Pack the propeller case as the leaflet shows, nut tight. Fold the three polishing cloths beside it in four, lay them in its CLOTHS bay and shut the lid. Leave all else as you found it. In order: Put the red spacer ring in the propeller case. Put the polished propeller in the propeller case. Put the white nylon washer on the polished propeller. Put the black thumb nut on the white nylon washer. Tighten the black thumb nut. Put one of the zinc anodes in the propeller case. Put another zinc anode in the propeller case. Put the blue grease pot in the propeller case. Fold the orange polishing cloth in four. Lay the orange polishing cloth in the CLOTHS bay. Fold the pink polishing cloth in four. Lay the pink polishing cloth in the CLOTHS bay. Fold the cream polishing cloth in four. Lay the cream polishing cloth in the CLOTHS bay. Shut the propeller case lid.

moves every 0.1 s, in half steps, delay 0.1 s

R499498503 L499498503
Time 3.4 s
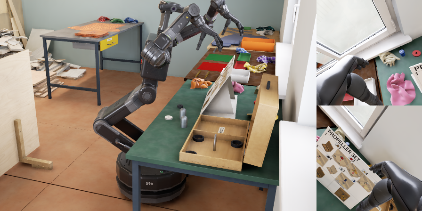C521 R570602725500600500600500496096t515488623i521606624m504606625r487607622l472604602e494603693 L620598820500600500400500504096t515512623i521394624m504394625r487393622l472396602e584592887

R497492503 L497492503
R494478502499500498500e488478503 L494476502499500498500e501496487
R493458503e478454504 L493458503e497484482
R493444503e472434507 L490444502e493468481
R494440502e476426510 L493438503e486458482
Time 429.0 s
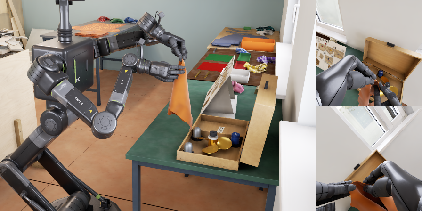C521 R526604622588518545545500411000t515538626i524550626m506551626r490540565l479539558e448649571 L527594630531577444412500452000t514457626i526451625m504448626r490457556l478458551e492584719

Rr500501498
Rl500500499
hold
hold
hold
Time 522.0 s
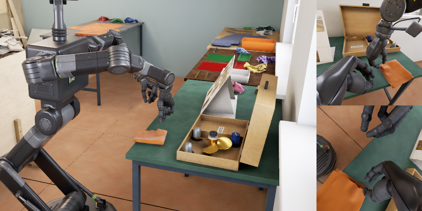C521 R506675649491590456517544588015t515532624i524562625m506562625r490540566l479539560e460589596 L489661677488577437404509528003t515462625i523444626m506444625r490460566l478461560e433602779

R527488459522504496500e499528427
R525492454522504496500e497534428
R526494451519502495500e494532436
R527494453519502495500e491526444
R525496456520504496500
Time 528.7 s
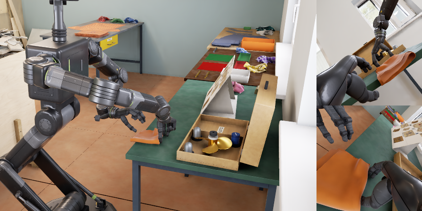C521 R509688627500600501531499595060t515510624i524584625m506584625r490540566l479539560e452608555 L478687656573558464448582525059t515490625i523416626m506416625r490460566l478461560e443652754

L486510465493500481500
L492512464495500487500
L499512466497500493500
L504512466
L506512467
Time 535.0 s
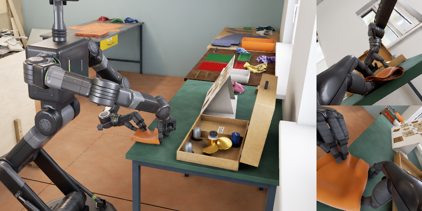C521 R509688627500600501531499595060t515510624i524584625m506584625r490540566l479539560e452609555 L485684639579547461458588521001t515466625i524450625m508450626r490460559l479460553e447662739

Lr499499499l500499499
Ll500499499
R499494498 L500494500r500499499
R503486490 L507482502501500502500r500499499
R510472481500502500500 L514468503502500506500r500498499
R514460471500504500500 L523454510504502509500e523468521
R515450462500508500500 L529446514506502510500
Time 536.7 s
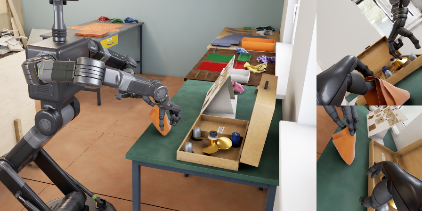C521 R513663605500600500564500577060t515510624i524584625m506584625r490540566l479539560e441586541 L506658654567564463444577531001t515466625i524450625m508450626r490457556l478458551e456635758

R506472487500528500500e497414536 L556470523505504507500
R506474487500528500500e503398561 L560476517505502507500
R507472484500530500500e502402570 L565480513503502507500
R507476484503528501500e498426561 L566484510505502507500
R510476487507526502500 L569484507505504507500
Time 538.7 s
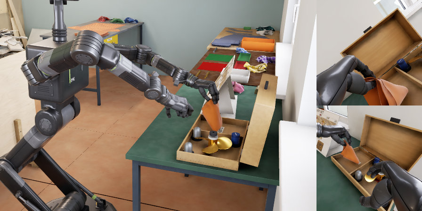C521 R524649605505588548599490508060t515510624i524584625m506584625r490540566l479539560e440567548 L573653655550581468432559543001t515466625i524451625m508450626r490457556l478458551e480615738

R503496503516510502500 L541504488501500502500
R503494503509508501500 L527502492
R500496500504504500500 L513496495
L502498499502498499500
hold
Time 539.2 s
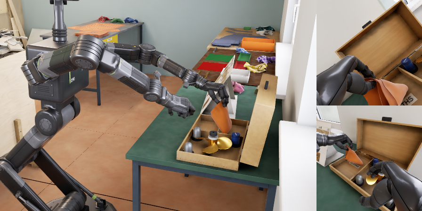C521 R526648606508582557600491498060t515510624i524584625m506584625r490540566l479539560e440570546 L582655652548582469431558544001t515466625i524451625m508450626r490457556l478458551e485612728

hold
L497498499
R498498501
hold
hold
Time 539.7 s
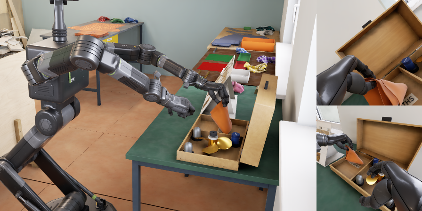C521 R526648606508582557600491498060t515510624i524584625m506584625r490540566l479539560e440570546 L583655652549582470431558544001t515466625i524451625m508450626r490457556l478458551e485612728

hold
hold
hold
hold
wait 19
Re503496507
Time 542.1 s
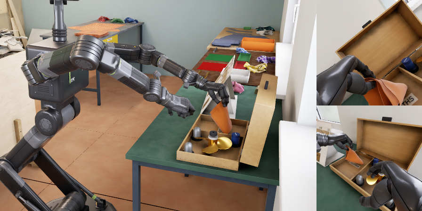C521 R526648606508582557600491498060t515510624i524584625m506584625r490540566l479539560e440570546 L583655652549582470431558544001t515466625i524451625m508450626r490457556l478458551e485612728

Re503494507
hold
hold
Re503496507
hold
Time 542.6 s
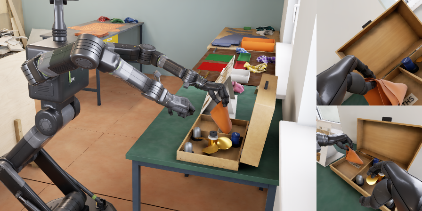C521 R526648606508582557600491498060t515510624i524584625m506584625r490540566l479539560e440570547 L582655652549582470431558544001t515466625i524451625m508450626r490457556l478458551e485612728

Re504492511
R497496499
R484496493500500500500
R464496486501500502500
R443490475501500504500
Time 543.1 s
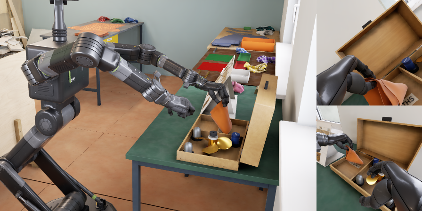C521 R525648606508582557600491498060t515510624i524584625m506584625r490540566l479539560e440568547 L583655652549582470431558544001t515466625i524451625m508450626r490457556l478458551e485612728

R427490467500500504500
R418488461500500506500
R416488462500500506500
R425490469e442486463
R436492474500500504500e446498461
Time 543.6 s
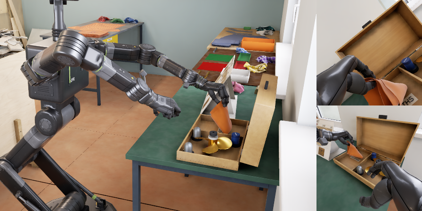C521 R508646598505582557600495498060t515510624i524584625m506584625r490540566l479539560e426564536 L582655652549582470431558544001t515466625i524451625m508450626r490457556l478458551e485612728

R440494474500500506500e446506461
R437490476e437514456
R430494476500498504500e430532448
R443492482501498504500e435540450
R457496485e451540463
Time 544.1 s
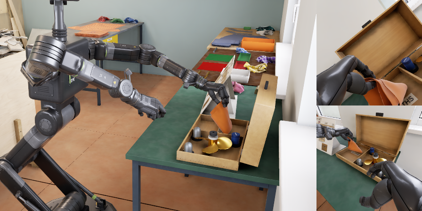C521 R492644591503582557600498497060t515510624i524584625m506584625r490540566l479539560e410568524 L582655652549582470431558544001t515466625i524451625m508450626r490457556l478458551e485612728

R476498492e472528479
Re491512493
hold
R499498503
hold
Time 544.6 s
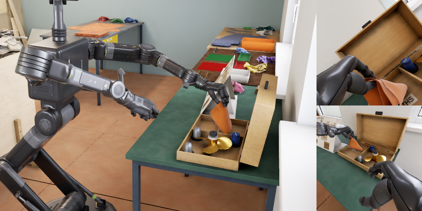C521 R487644589502581558600500498060t515510624i524584625m506584625r490540566l479539560e403573519 L582655652549582470431557544001t515466625i524451625m508450626r490457556l478458551e485612727

hold
hold
hold
L496498501 B501501500
L492498501 B502501500
L490498502 B504502499
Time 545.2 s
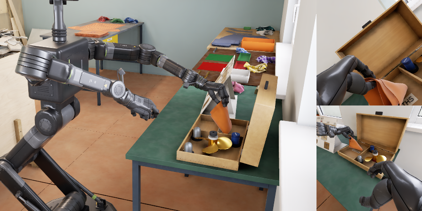C521 R487643589502581558600500498060t515510624i524584625m506584625r490540566l479539560e403573519 L582655652549582470431558544001t515466625i524451625m508450626r490457556l478458551e485612728

L487498501 B505503499
L485498500 B506504498
L481498501 B507504499
L478496500 B509505498
L477498501 B510505498
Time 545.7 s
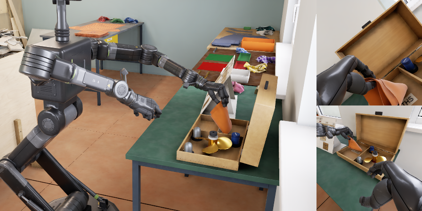C521 R490644589502581558600500497060t515510624i524584625m506584625r490540566l479539560e406573520 L582655652549582469431558544001t515466625i524451625m508450626r490457556l478458551e487613731

L474498500 B510506498
L473500502500498500500 B511507498
L470496501 B512507497
L468498500 B513507497
L468498500 B514508497
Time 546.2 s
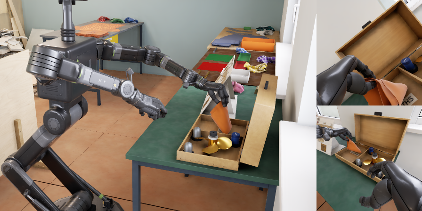C521 R496644590502581558600500496060t515510624i524584625m506584625r490540566l479539560e411573522 L582655652549582469431558544001t515466625i524451625m508450626r490457556l478458551e491616736

L465498499500498500500 B514509497
L466498501 B514509497
L466498501 B515508497
L462496498 B516509497
L462498498 B515509497
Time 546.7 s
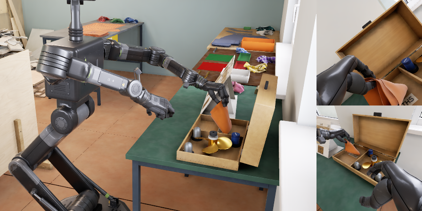C521 R504643592503582558600500495060t515510624i524584625m506584625r490540566l479539560e418573524 L582655652549582469431558544001t515466625i524451625m508450626r490457556l478458551e498618742

L463498499501498502500e491498516 B515509497
L462498502e493498514 B515508497
L465496499e494500511 B515509497
L465500499500500500500e492506512 B514509497
L465498499e492506512 B514508497
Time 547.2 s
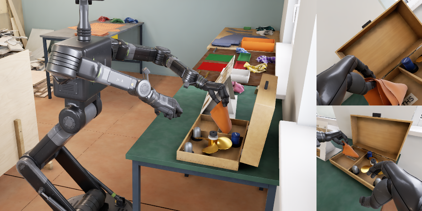C521 R512644593504581558600500494060t515510624i524584625m506584625r490540566l479539560e425573526 L582655652548582470431557544001t515466625i524451625m508450626r490457556l478458551e505619747

L468498502500498500500e492504512 B513507497
L468496500e493502509 B513507497
L471498498e494504507 B512507498
L471498498e494504507 B511507498
L474498500e496502506 B510506498
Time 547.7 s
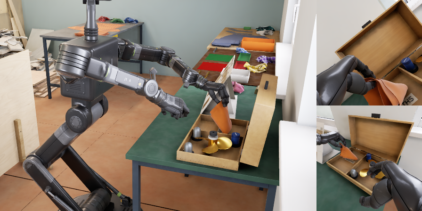C521 R519644593504581558600500493060t515510624i524584625m506584625r490540566l479539560e432573527 L583655652548582470431557544001t515466625i524451625m508450626r490457556l478458551e512620750

L477498501500498500500e496502506 B510506498
L478498500e497502503 B509505498
L483498500e497502503 B507504498
L485498500e499500503 B506503499
L487496499 B504503499
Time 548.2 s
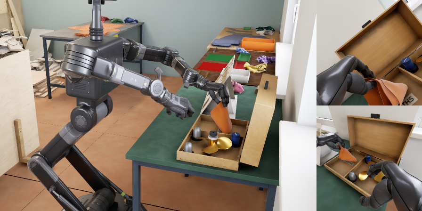C521 R523644594504581558600500493060t515510624i524584625m506584625r490540566l479539560e436573529 L583655652548582470431557544001t515466625i524451625m508450626r490457556l478458551e517620752

L489496500 B503502499
B502501500
L496498501
hold
hold
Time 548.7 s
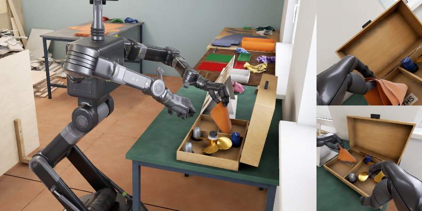C521 R525644594505581558600500493060t515510624i524584625m506584625r490540566l479539560e438573529 L583655652548582470431557544001t515466625i524451625m508450626r490457556l478458551e519620753

hold
hold
hold
hold
hold
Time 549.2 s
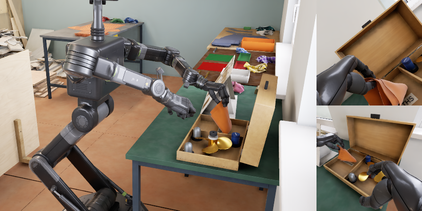C521 R525644594505581558600500493060t515510624i524584625m506584625r490540566l479539560e438573529 L583655652548582470431557544001t515466625i524451625m508450626r490457556l478458551e519620753

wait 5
L498496501502498506500
L496492501506498510500
L496488501508496516500
L494486502512496519500
L494486502513494523500
L494486502514494525500
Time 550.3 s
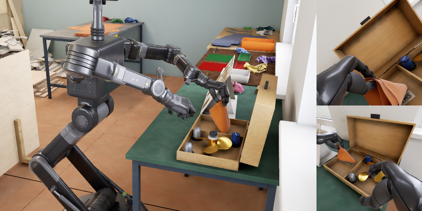C521 R525644594505581558600500493060t515510624i524584625m506584625r490540566l479539560e438573529 L582654653540588475424548545000t515466625i524451625m508450626r490457556l478458551e521616751

L494488502514494525500
L494488500513496523500
L494486500513494523500
L494486500511494523500
L496488501511494523500e515468473
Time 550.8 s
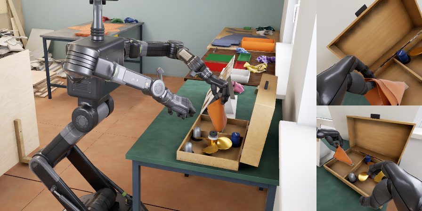C521 R525644594505581558600500493060t515510624i524584625m506584625r490540566l479539560e438573529 L580652653522597488415526546000t515466625i524451625m508450626r490457556l478458551e525608747

L496490501511496523500
L498492501513496523500
L499496503512496525500
L499496503512496525500
L498498501511496523500
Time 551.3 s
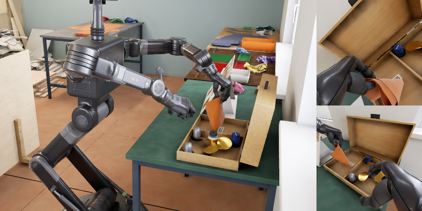C521 R525644594505581558600500493060t515510624i524584625m506584625r490540566l479539560e438573529 L579650654502600498410503543000t515466625i524451625m508450626r490457556l478458551e528602740

L498500501511496523500
L500500500510496524500
L501500502510496526500
L501500502511496523500
L498500501511496523500
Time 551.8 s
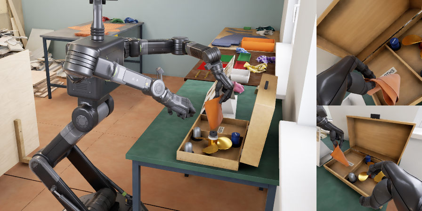C521 R525644594505581558600500493060t515510624i524584625m506584625r490540566l479539560e438573529 L578651654480598507411479539000t515466625i524451625m508451626r490457556l478458551e531600732

L498500501511496523500
L498500501509496522500
L501500502508496520500
L499500503508498514500
L498500501506498510500
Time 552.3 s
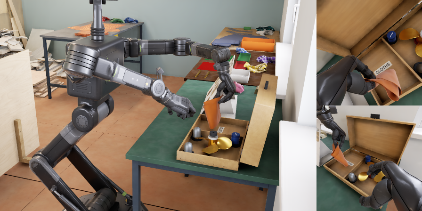C521 R525644594505581558600500493060t515510624i524584625m506584625r490540566l479539560e438573529 L578651654463592514415460534000t514466625i524451625m508451626r490457556l478458551e533600722

hold
hold
L499498503500500500500
hold
L499498503
